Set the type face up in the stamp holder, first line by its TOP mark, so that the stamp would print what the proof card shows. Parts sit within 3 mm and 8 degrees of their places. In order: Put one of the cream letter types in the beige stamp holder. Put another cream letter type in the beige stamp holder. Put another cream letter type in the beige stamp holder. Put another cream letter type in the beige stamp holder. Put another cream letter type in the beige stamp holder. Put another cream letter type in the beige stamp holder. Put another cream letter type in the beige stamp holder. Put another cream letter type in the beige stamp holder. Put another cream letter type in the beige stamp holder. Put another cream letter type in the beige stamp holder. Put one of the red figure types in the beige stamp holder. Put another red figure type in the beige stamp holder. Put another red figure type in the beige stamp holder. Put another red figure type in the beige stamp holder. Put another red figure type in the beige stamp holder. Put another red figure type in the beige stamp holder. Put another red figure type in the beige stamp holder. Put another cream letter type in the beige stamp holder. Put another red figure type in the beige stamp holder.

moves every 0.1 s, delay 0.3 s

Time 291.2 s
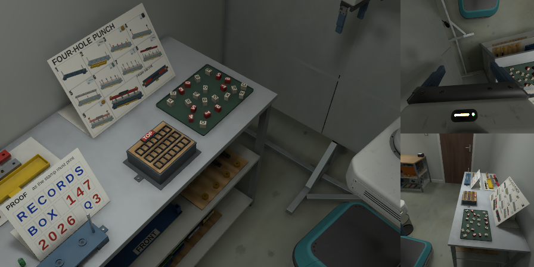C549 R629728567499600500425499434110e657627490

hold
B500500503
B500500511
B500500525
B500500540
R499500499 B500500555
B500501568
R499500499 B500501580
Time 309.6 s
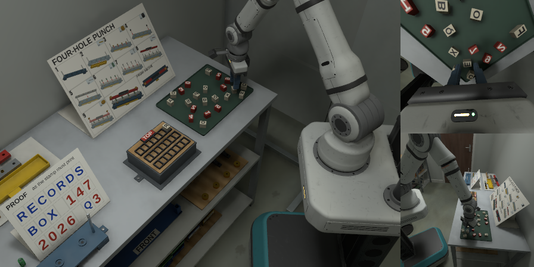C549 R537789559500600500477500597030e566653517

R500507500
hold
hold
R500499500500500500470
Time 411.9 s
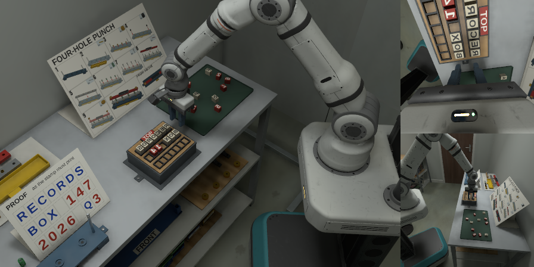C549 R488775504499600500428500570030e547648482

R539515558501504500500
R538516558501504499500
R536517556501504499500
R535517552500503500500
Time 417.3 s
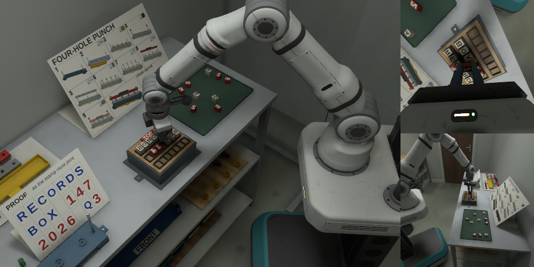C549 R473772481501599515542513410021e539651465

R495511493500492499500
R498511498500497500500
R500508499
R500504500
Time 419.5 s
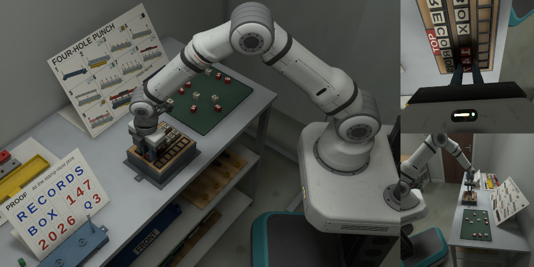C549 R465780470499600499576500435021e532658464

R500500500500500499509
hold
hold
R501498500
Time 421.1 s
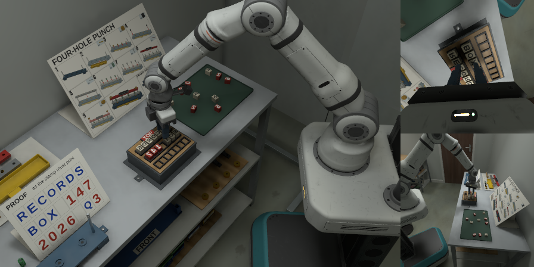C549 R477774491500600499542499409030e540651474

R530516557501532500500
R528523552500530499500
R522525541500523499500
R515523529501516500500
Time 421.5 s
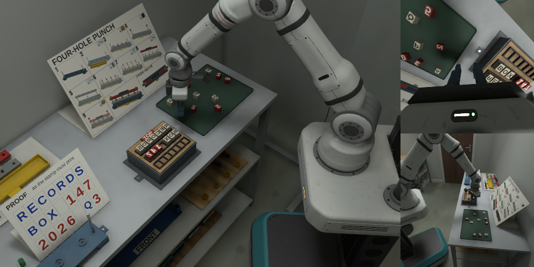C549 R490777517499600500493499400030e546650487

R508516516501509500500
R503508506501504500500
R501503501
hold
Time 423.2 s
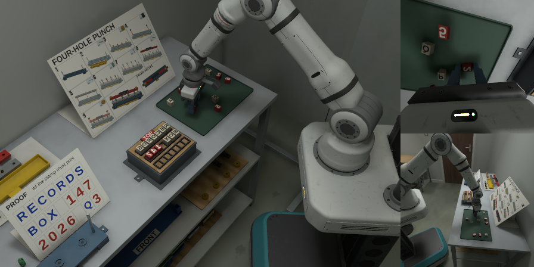C549 R499795534500600500461500408030e543661503

hold
hold
hold
hold
hold
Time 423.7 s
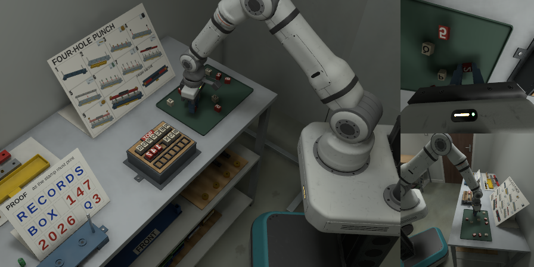C549 R499795534500600500461500408021e543661503

hold
R500496500
R500490500
R500479499500499500500
R499468497500497500500
R498460488501491500500
R497460477502483499500
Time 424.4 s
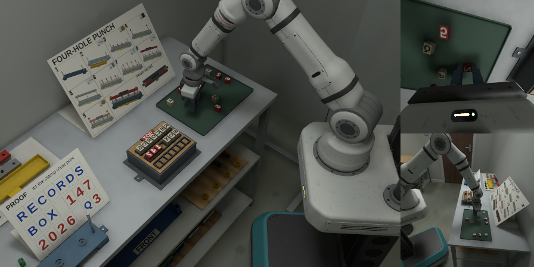C549 R499793534500600500461500408021e544660502

R495469463503473498500
R493481453504464498500
R492491446505459497500
R492496443505457496500
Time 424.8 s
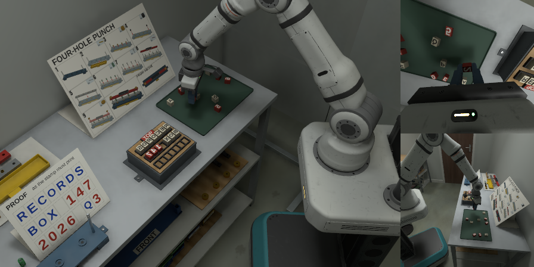C549 R498777529500600502475502403021e550650495

R492499444505458495500
R493500449505461495500
R495501459503469496500
R496502471502478497500
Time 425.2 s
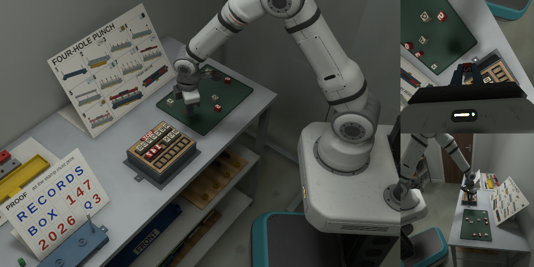C549 R495772506501599510533509406021e551644479

R498507485501488498500
R499512494500496499500
R500511498500499500500
R500508500
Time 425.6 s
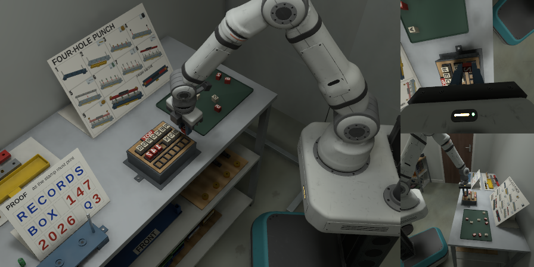C549 R493772488501599517574511433021e549643468

hold
hold
R500500500
hold
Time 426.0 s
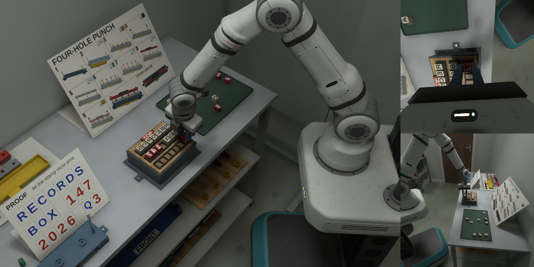C549 R493777486501599517577510436021e546645468

hold
R501501500
R501503500
R501505500
R500504499499500500500
R500502498
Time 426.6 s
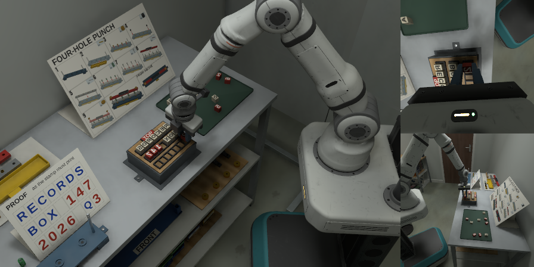C549 R493777486501599517576510436021e546645468

R501502498496500500500
R501503500492500501500
R501503502489500501500
R500503502489500501500
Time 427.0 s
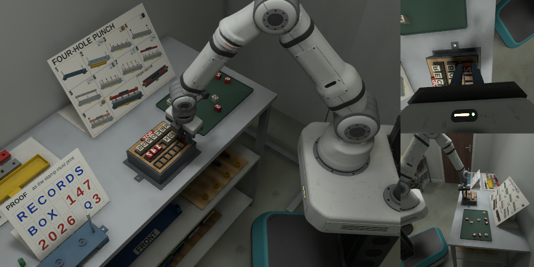C549 R493779486501599516576510436021e545646468

R500503501492500501500
hold
R500500500
hold
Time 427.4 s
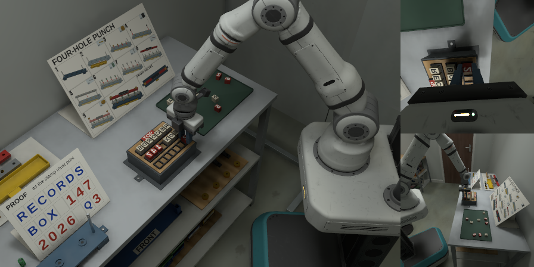C549 R493780486500600502576502435021e545646473

hold
R501500500500500500510
R501500500500500499509
hold
hold
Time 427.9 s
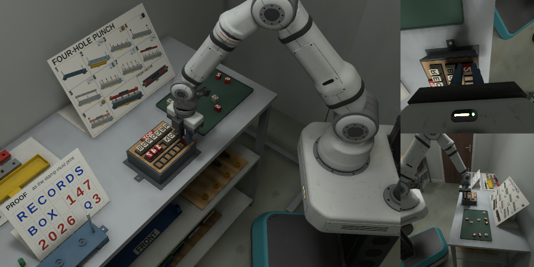C549 R493781486499600499576500435021e545647474

R500497500
R500492500
R500488502
R500485504500499500500
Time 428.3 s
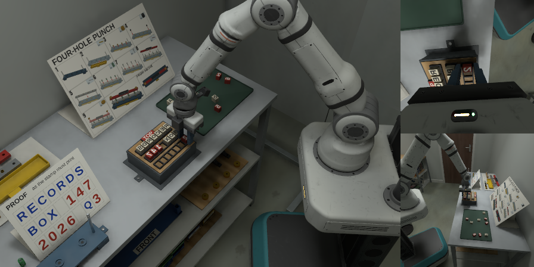C549 R493781486500600499576499435030e545647474

R500488512500497500500
R501494524500495500500
R500499538500492500500
R500500550501489500500
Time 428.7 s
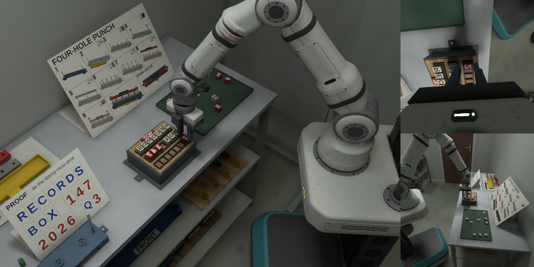C549 R493776487500600499577499436030e548645474

R501501557501488500500
R501502560500488500500
R501505561500487500500
R501510561501487500500
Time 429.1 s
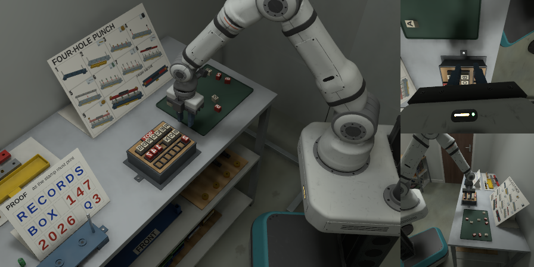C549 R493775503500600499584500445030e549646481

R501514560501487500500
R501516560501487500500
R501517559501487500500
R500517557501488500500
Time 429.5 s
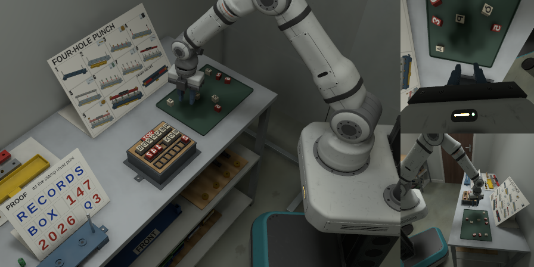C549 R493777529500600499593500462030e548652496

R500515548501490500500
R500513536501492500500
R501509522501495500500
R500505511
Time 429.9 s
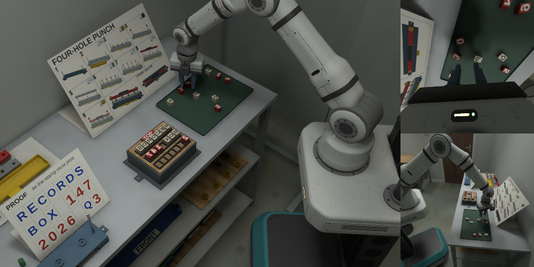C549 R494784555500600499598500481030e546664511

hold
R500500500500500500500
hold
hold
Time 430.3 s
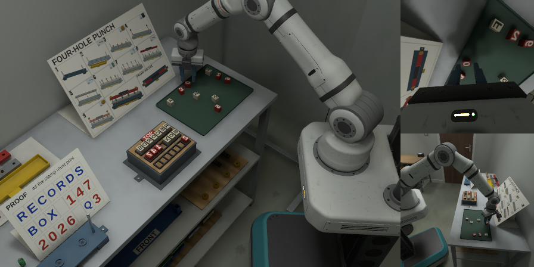C549 R494788566500600500599500489030e545671517

R500503499
R499507499500499500500
R499511500
R499512500
R500510500
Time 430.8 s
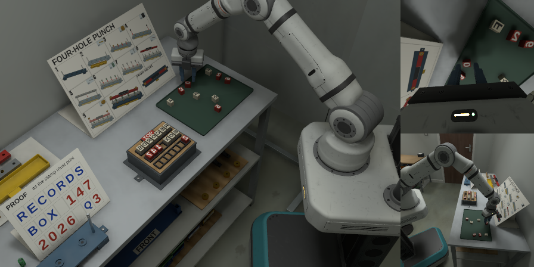C549 R494789566500600500599500489030e545671517

R500507500
hold
hold
R501499500500500500470
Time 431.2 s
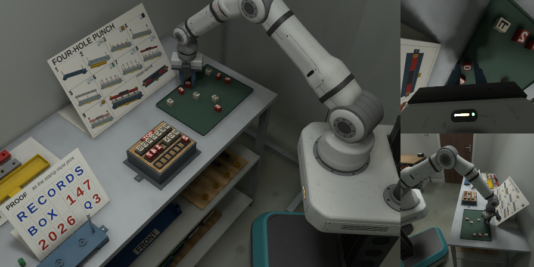C549 R493794566500600500599500490030e544674518

hold
R500500500
hold
hold
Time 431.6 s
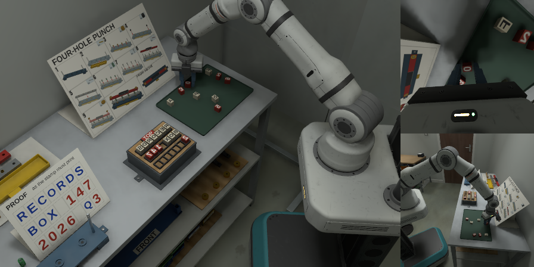C549 R493795566500600500599500490029e544675518

hold
R500496500
R500491499
R500479498
R500468496500501500500
